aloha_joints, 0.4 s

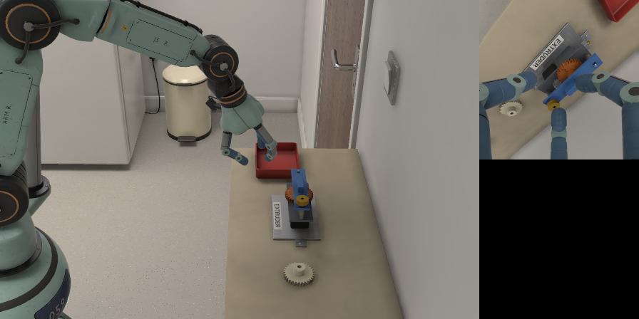R joints -32 5 105 -9 40 7, 431 261 173, 31 18 -93, 82 45 36, 44, tips 0 -34 144, 24 14 143, -24 14 143. Torso joints 202. Base. Camera 657 -823 890, -20 81 -55, 97 24 0
[-0.559, 0.079, 1.841, -0.153, 0.699, 0.128, 0.31, 0.000, -0.034, 0.144, 0.024, 0.014, 0.143, -0.024, 0.014, 0.143, 0.202, 0.000, 0.000, 0.000]

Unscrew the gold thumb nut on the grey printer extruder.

[-0.498, 0.183, 1.678, -0.098, 0.846, 0.699, 0.40, 0.000, -0.035, 0.147, 0.031, 0.017, 0.147, -0.031, 0.018, 0.147, 0.202, 0.000, 0.000, 0.000]
